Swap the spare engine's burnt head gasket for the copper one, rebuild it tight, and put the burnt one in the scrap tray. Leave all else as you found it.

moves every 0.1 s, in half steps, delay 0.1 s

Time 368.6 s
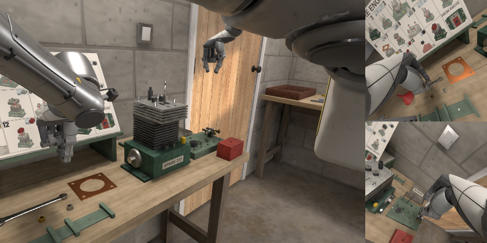C517 R531515479500600500428500569011t515531634i517570635m507547580r489544571e637450480 L432566380500600499575499434001t516462635i518437636m507451568r489453560e446472286

L479558481503504500500e497536497
L489560488e495540510
L493560493e494540511
L499562496
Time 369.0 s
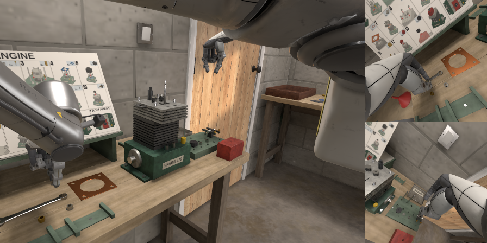C517 R531515479500600500428500569011t515531634i517570635m507547580r489544571e637450480 L428579376500600500572499431001t516462635i518437636m507451568r489453560e446479283

L500562497
L501562499
L501556499
L501540499
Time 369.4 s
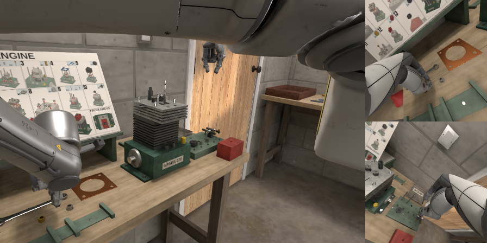C517 R531515479500600500428500569011t515531634i517570635m507547580r489544571e637449480 L428592376501600500572499431001t516462635i518437636m507451568r489453560e446488285

L503526500
L503516500
L503512500
L501506499
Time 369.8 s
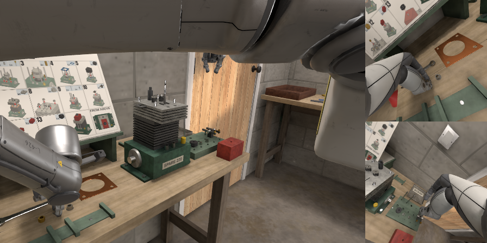C517 R531515479500600500428500569011t515531634i517570635m507547580r489544571e637449480 L428598376500600500572500431001t516462635i518437636m507451568r489453560e446494286

hold
hold
Lt501495499i501506498
Lt500499500i500499500
Lt500501500
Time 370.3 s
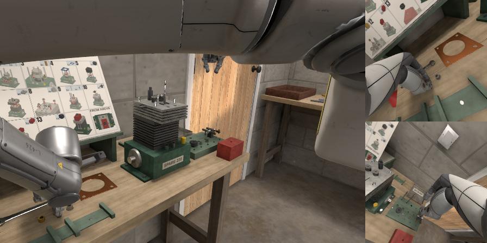C517 R531515479500600500428500569011t515531634i517570635m507547580r489544571e637449480 L428599376500600500572500431002t516462635i518438636m507451568r489453560e446495286

hold
Lt500501500i500499500
Lt500502500
Lt499506500i499495500m500500501
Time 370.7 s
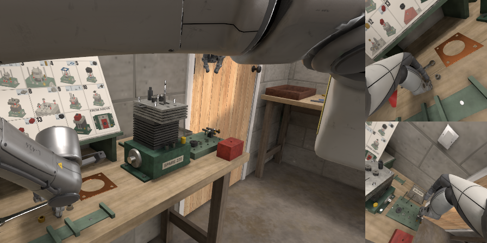C517 R531515480500600500428500569011t515531634i517570635m507547580r489544571e637449480 L428599376500600500572500431004t516463635i518436636m507451568r489453560e446495286

Lt499507500i499492500m500499504r500502505
Lt499507500i498492500m500502507
Li498494500m500502508r500501506
Lt499504500i498496500m500501506r500501506
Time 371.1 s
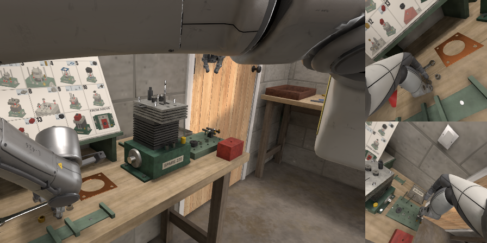C517 R531515479500600500428500569011t515531634i517570635m507547580r489544571e637449480 L428599376500600500572500431011t515468634i517430635m507451572r489455564e446495286

L501500499500502500500t500501500i499498500m500500505r500502506e497496511
Lt500497500i500501500e497496511
Lt501492499i501506499m500500501r500500499
L501492499500498500500t501488497i502511497m500500496r500500497
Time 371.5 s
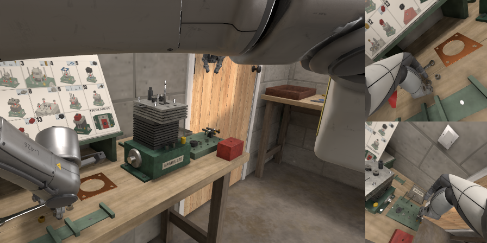C517 R531515479500600500428500569011t515531634i517570635m507547580r489544571e637450480 L428599376500600500572500430014t515470634i516427635m507453579r489457571e446494287

L501478499t501489497i502510497r500500497
L500458500t500493498i501506499m500500497r500500497
L503440500t499497499i500502500m500500497r500500497
L507424504500502500500t498511503i498493503m500500502r500500504
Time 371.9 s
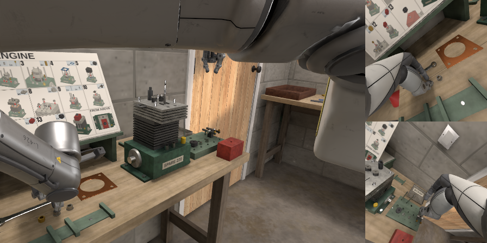C517 R531515479500600500428500569011t515531634i517570635m507547580r489544571e637450480 L428595376500600500572500431000t517458631i518438632m507453575r489457568e446491286

L518408513500506500500i498492503m500499504
L526398522500508500500e501428501
L535396528497510500500m500500502e502426514
L539396532497512500500i500499500m500500502e504432510
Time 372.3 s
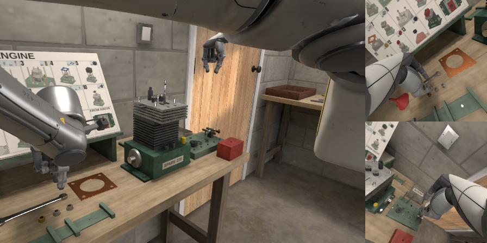C517 R531515479500600500428500569011t515531634i517570635m507547580r489544571e637450480 L431576378500600501570501428010t516468634i516431636m507452578r489457571e446479284

L539398532499512499500e507438510
L539396532500512500500m500500501e508436512
L539398532500512500500e510436513
L539398532500512500500
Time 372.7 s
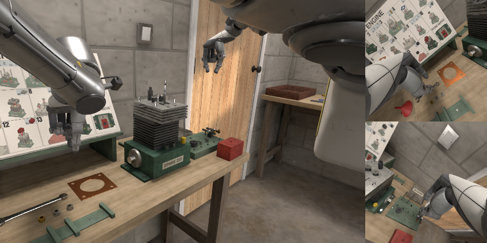C517 R531515480500600500428500569011t515531634i517570635m507547580r489544571e637450480 L438555385500600500564500423011t515469634i516430636m507452580r489457571e448465285

L539398532499512499500
L539400532499512499500
L537402531500512500500e516442520
L533416526500510500500
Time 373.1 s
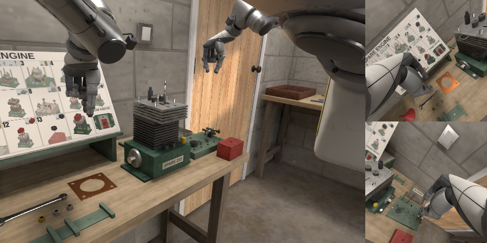C517 R531515480500600500428500569011t515531634i517570635m507547580r489544571e637450480 L446534392500600500557500418011t515469634i516430636m507453580r489457571e450453287

L525436520500508500500
L515462510
L506484503
hold
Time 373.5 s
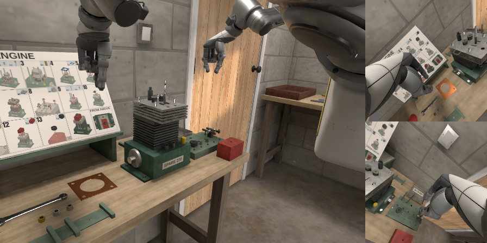C517 R531515480500600500428500569011t515531634i517570635m507547580r489544571e637450480 L451520397500600501552500414011t515469634i516430636m507453580r489457571e453445288

hold
L501498499t500501500i500498500m500500501
Lt498510502i500490502m499499510
Lt496524502i503474502m498487535
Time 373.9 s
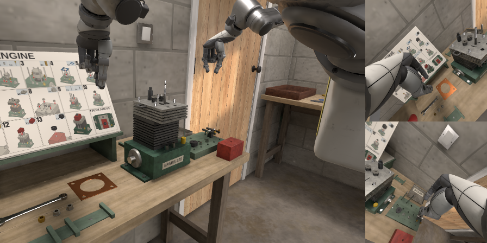C517 R531515480500600500428500569011t515531634i517570635m507547580r489544571e637450480 L451520397500600501552500414013t515469635i517429636m507453581r489457571e453445289

Lt495531500i504472501m497463549
Lt496529497i505474498m500445539
Lt497519496i507483497m502451517
Lt499509498
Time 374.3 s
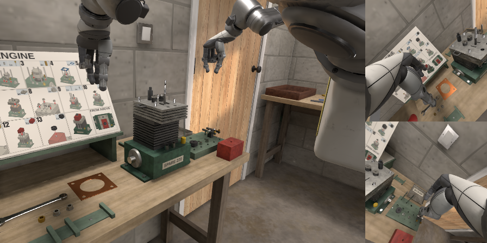C517 R531515480500600500428500569011t515531634i517570635m507547580r489544571e637450480 L451520397500600500552500414089t509505635i521394637m505406635r489457571e453444289

Li503496499m501488500
Lm500496500
L506498503500504500500t501494501i500503501m500505500
L510496513500512500500t501491501i500507501m500510500
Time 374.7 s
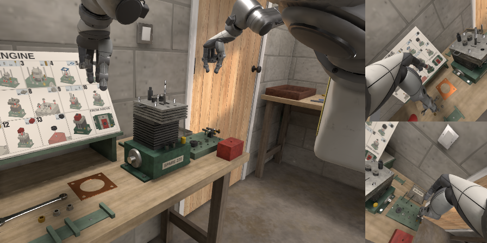C517 R531515480500600500428500569011t515531634i517570635m507547580r489544571e637450480 L452520397500600500552500414104t509510633i526388635m507388636r489457571e453444289

L518494525500522500500t502489500i500509500m500511499
L526492536500532500500t502490500i500509499m500510500
L530490543500536500500t502490500i500509499m500510500
L528490545500538500500t501495500i500509500m500505500e502482545
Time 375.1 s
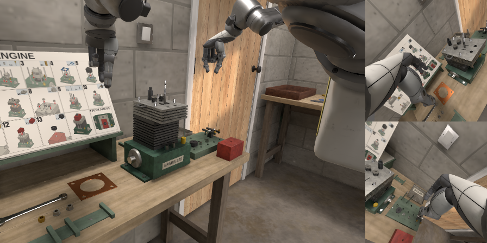C517 R531515480500600500428500569011t515531634i517570635m507547580r489544571e637450480 L455519403500600500535500406078t511496634i526400635m507402635r489457571e453444293

L531490545501538501500t501496500i500505500m500504500
L531488545501538501500i500501500m500501500
L530490543500538500500t500494500i500502500m500504500r500500498
L528490545501538499500t500501500i500501500m500501500r499500500
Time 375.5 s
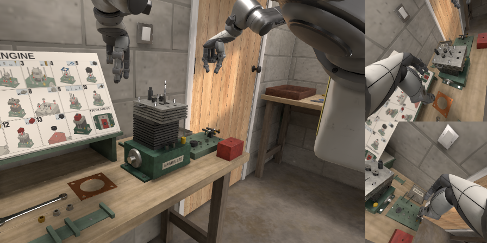C517 R531515480500600500428500569011t515531634i517570635m507547580r489544571e637450480 L461517413500600500508500400067t512490634i526407635m507407635r489457571e453440302

L527492543501538499500t500501500i500502500r500500501
L527494540500538500500r500500501
L530496543500538500500
L533496552500538500500
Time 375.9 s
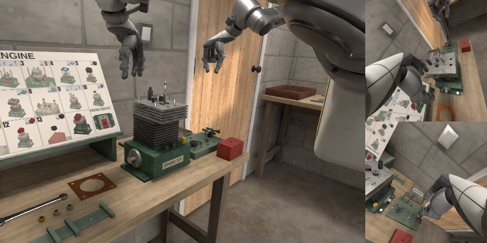C517 R531515480500600500428500569011t515531634i517570635m507547580r489544571e637450480 L467516423500600500480500402066t512490634i526409635m507408635r489457572e454439312

L538502560500538500500e497534575
L543506572501538501500e502540589
L545510576503538500500e506546596
L543514575501536499500
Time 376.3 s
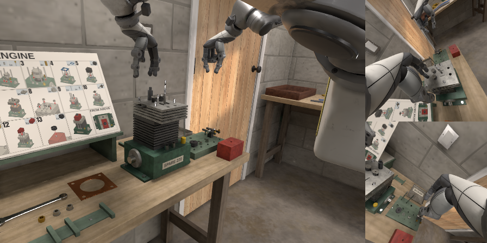C517 R531515480500600500428500569011t515531634i517570635m507547580r489544571e637450480 L475517437500600500453500412066t512490634i526409635m507408635r489457572e453446328

L538512563500530500500
L528510545500522500500
L518504525503514500500
hold
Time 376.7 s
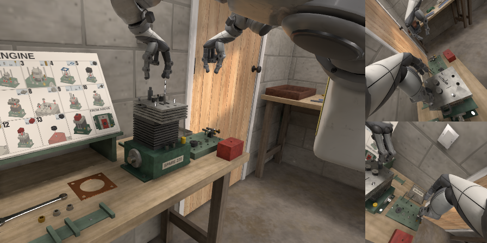C517 R531515480500600500428500569011t515531634i517570635m507547580r489544571e637450480 L483520449500600499436500423066t512490634i526409635m507408635r489457572e456455345

hold
hold
hold
hold
L502516496
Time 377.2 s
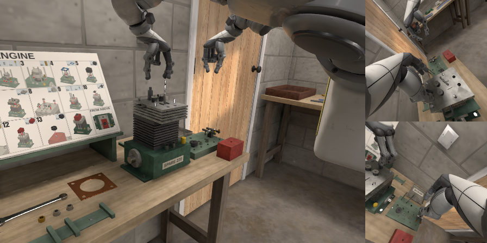C517 R531515480500600500428500569011t515531634i517570635m507547580r489544571e637450480 L483520450500600500435501424066t512490634i526409635m507408635r489457572e456456346

L504534493
L503544492e498518507
L503542492500500500500e498518507
L503536494
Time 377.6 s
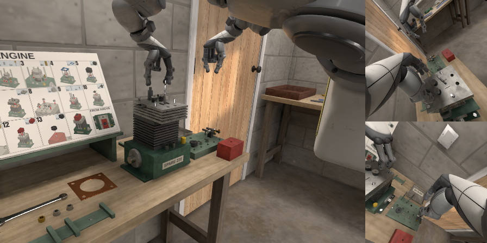C517 R531515480500600500428500569011t515531634i517570635m507547580r489544571e637450480 L483526449500600500435501424066t512490634i526409635m507408635r489457572e455458346

L502532496
L502530496
L502530496
L500526497
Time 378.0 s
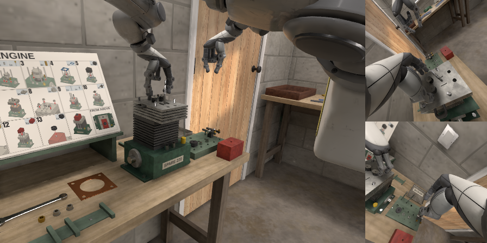C517 R531515480500600500428500569011t515531634i517570635m507547580r489544571e637450480 L484533449500600500435500424066t512490634i526409635m507408635r489457572e455462347

L500524497
L500514497
hold
hold
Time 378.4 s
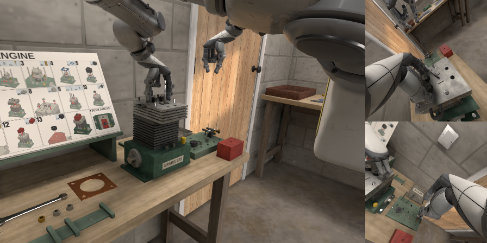C517 R531515480500600500428500569011t515531634i517570635m507547580r489544571e637450480 L484539449500600500435500424066t512490634i526409635m507408635r489457572e454465348

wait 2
Lt500498500i500502500m500502500
Lt501495500i500505500m500505500
Li500505500
Lt501495500i500505500m500505500
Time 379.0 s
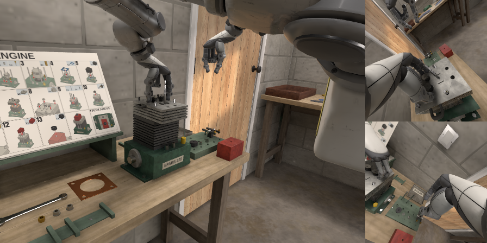C517 R531515480500600500428500569011t515531634i517570635m507547580r489544571e637450479 L484538449500600500435500424059t512487634i526412635m507412635r489457572e454465348

Lt501496500i500505500m500505500
Lt501496500i500505500m500505500
Lt500501500i500505500m500505500
Li500505500m500505500
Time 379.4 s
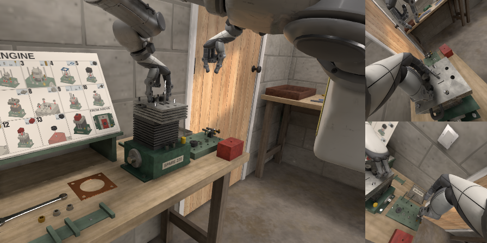C517 R531515480500600500428500569011t515531634i517570635m507547580r489544571e637450480 L483538449500600500435500424049t513483634i526418635m507418635r489457572e454465348

Li500505500m500505500
Li500499500m500505500
Lt500495500i500501500m500501500
Lt501490499i499503499m500502498r500500497
Lt501487499i499506499m500504498
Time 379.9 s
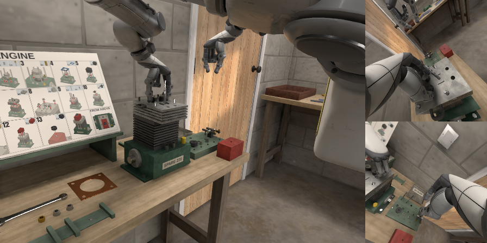C517 R531515480500600500428500569011t515531634i517570635m507547580r489544571e637450480 L484538449500600500435500424047t513485634i526421636m506422636r489457572e454465348

L502498496500502500500t500489499m500506498r500500497
L502498496500504500500t500489499i500507499m500507499r500500497
L502498496500500500500t500489499r500500497
Lt500489499r500500497
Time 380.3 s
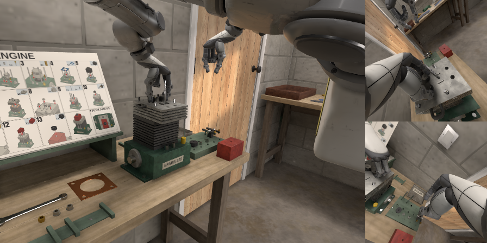C517 R531515480500600500428500569011t515531634i517570635m507547580r489544571e637450480 L483538449500600500434500425044t513482634i526422635m506422635r489457567e454465348

L502498496500500500500t500488498i499506499r500499497
L502498496500502500500t500488498r500499497
L502498496500500500500t500488498r500499497
L502498496500498500500t500488498
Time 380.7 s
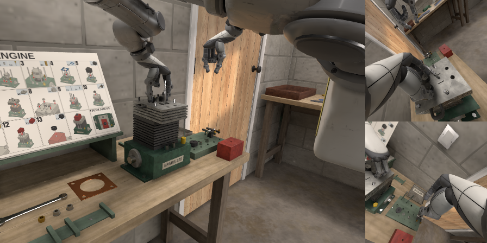C517 R531515480500600500428500569011t515531634i517570635m507547580r489544571e637450480 L484538449500600500434500425044t513482634i526422635m506422635r489456563e454465348

Lt500488498r500499498
Lt500488498e503498506
Lt500488498r500498499
Lt500489499
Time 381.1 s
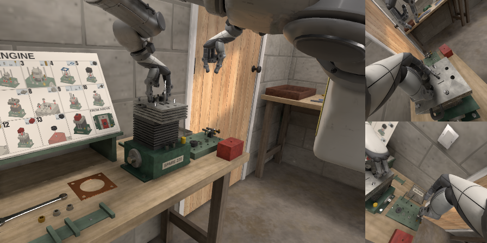C517 R531515480500600500428500569011t515531634i517570635m507547580r489544571e637450480 L484538449500600500435500424044t513482634i526422635m506422635r489455561e455464348

Lt500484498i499508499m500508498
Lt502471494i498514497m500514496r500501502
Lt503459487i497520494m500520492r500501501
Lt503459487i497520494
L500498497500502500500t504458486i497522494m500521492
Lt504458486r500499499
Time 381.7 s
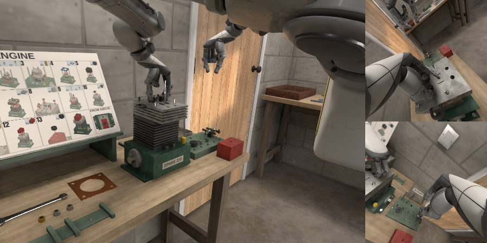C517 R531515480500600500428500569011t515531634i517570635m507547580r489544571e637449480 L484538449500600500435500424042t513481634i526423635m506423635r489454561e455464348

L502498496500498500500t504458486
Lt503458486
Lt503458486
Lt503458486
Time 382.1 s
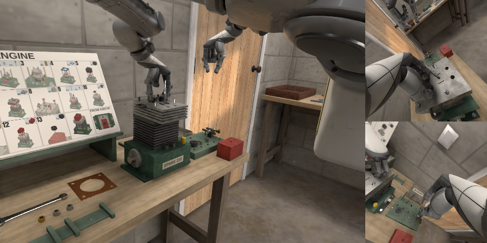C517 R531515480500600500428500569011t515531634i517570635m507547580r489544571e637449480 L483538449500600500435500424041t513481634i527424635m507423635r489453560e455464348

Lt503458486
L502496496t503458486
L502486496t503458486
L502474496t503458486
L502460496t503458486m499522491
L502448496t505458485
L502444496t504458485
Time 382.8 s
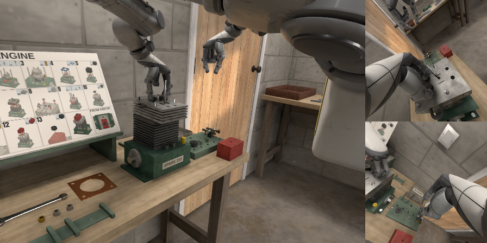C517 R531515480500600500428500569011t515531634i517570635m507547580r489544571e638450479 L483537449501600499435500424041t513480634i527423636m506423636r489453560e455463347

L502450496t504459486m501520492
L501450499t504460486m502520492e508478503
L503434497t504460486
L502438496t504460486
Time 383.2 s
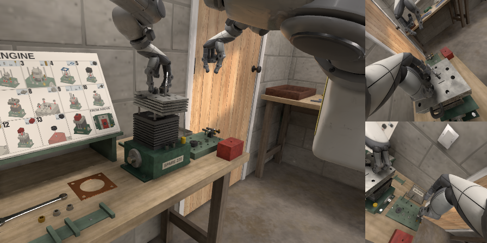C517 R531515480500600500428500569011t515531634i517570635m507547580r489544571e638449479 L483529449500600500435500424039t514478634i528422636m505425635r489453560e455459346

L502452496t504460486
L500462494t504460486
L500458497t504460486
L500454497t504460486
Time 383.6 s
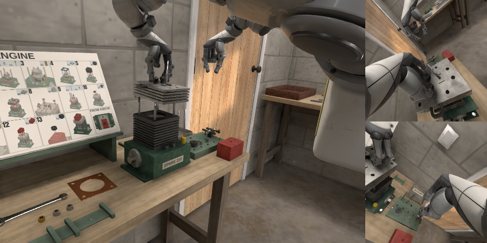C517 R531515480500600500428500569011t515531634i517570635m507547580r489544571e638450479 L484521449500600500435500424039t514478634i529422636m505424636r489453560e456455345

L499456493t504460486
L492462480500498500500t504460486e499488490
L484470468500496500500t504460486e494488476
L472478455500494500500t504460486e488492464
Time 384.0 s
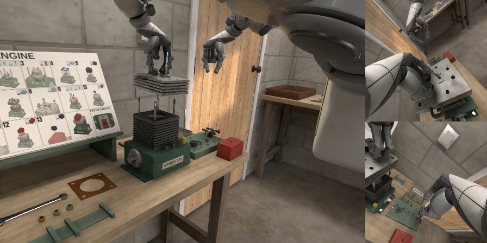C517 R531515480500600500428500569011t515531634i517570635m507547580r489544571e638450479 L482514447500600500436500423039t514478634i529422636m505424636r489453560e455452341

L463482447500494500500t504460486e484496454
L461486441500494500500t504460486e483498447
L462486440500494500500t504460486e484498449
L465490442500492500500t504460486e487500449
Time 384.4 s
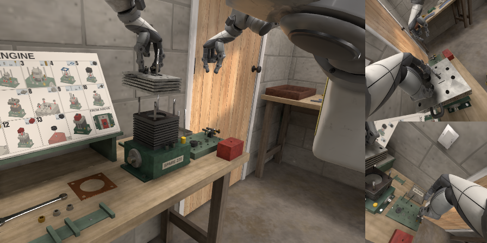C517 R531515480500600500428500569011t515531634i517570635m507547580r489544571e638450479 L475513438500600500439500421039t514478634i529422636m505424636r489453560e453451333

L468492445500490500500t504460486e490498452
L469496447499482499500t504460486e493494449
L468498445499474499500t504460486e496488446
L466502441500470500500t504460486e499486441
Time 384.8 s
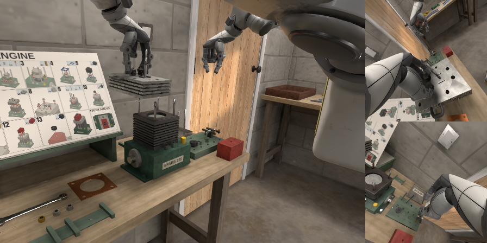C517 R531515480500600500428500569011t515531634i517570635m507547580r489544571e638449479 L468514427500600500446500416039t514478634i529422636m505424636r489453560e450450320

L464504435500468500500t504460486e502486438
L461504432500468500500t504460486e503488436
L461506432499470501500t504460486e505492438
L462506434499470501500t504460486e506496439
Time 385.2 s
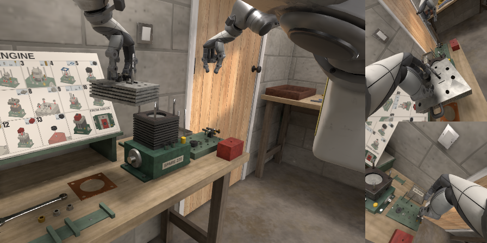C517 R531515480500600500428500569011t515531634i517570635m507547580r489544571e638449479 L458518413500600500469501405039t514478634i529422636m505424636r489453560e451446301

L465508434499468499500t504460486e507498441
L466508435500468500500t504460486e509500442
L466512435500468500500t504460486e509506445
L469518435500468500500t504460486e509510448
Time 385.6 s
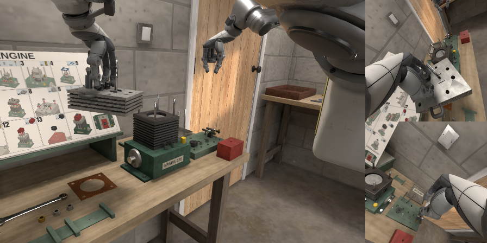C517 R531515480500600500428500569011t515531634i517570635m507547580r489544571e638450480 L451521401500600500489500401039t514478634i529422636m505424636r489453560e452446291

L473524437500466500500t504460486e507516449
L478530439500464500500t504460486e506526451
L480534441500464500500t504460486e505530456
L485538443500464500500t504460486e505530462
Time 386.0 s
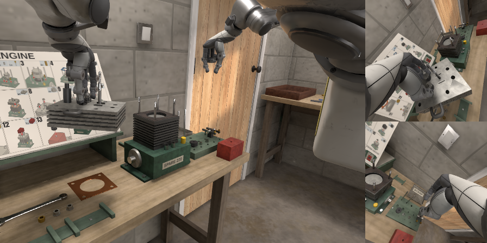C517 R531515479500600500428500569011t515531634i517570635m507547580r489544571e638450480 L444528387500600500515500401039t514478634i529422636m505424636r489453560e454450278

L487540446500464500500t504460486e504532466
L492544447500464500500t504460486e502536470
L494548450500466500500t504460486e501536480
L496550452500466500500t504460486e500532486
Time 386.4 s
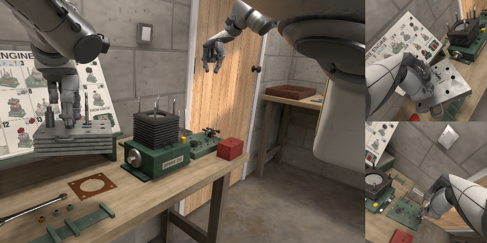C517 R531515479500600500428500569011t515531634i517570635m507547580r489544571e637450480 L440541374500600500543500410039t514478634i529422636m505424636r489453560e455460267

L494548453500464500500t504460486e500524486
L494546453500464500500t504460486
L496544457500466500500t504460486
L499536467500470500500t504460486
